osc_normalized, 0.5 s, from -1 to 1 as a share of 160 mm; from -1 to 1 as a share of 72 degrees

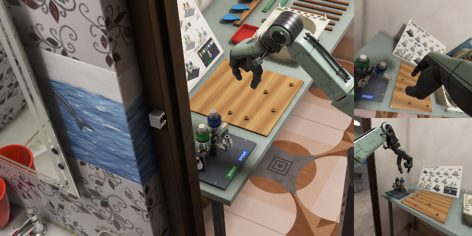R 254 395 219, 1 1 -100, 63 78 2, 21, tips 19 28 148, 20 84 150, 8 52 89, -13 48 80. Camera -1084 283 1347, 71 18 -68, 15 -98 -10

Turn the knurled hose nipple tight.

[0.098, -0.035, 0.006, -0.009, 0.012, 0.032, 0.64, 0.000, 0.000, 0.000, 0.000, 0.000, 0.000, 0.000, 0.000, 0.000, 0.000, 0.000, 0.000]
